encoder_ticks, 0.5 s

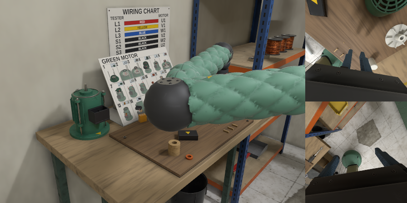R joints 86 52 -61 112 -82 115 -119, 686 -276 1133, 0 0 -100, 0 -100 0, 110. L joints 48 83 -49 132 86 -93 113, 532 436 898, 0 0 -100, 91 -42 0, 23. Torso joints 583. Base. Camera -301 958 1296, 89 -27 -38, -29 -96 0
3031,2645,1357,3322,1115,3358,690,110,2596,2990,1495,3549,3025,993,3329,23,583,0,0,2048

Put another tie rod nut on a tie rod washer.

3031,2645,1358,3323,1116,3358,691,110,2595,2848,1466,3626,2957,924,3547,23,583,0,0,2048
